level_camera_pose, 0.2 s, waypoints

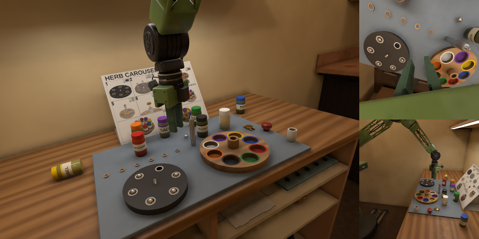R -35 246 507, 0 100 -1, 49 1 87, 25. Base. Camera 372, -4 39 92, 99 11 0
R491561377500600499549501587025 B500500500

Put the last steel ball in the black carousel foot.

R493561389500600500543500590025
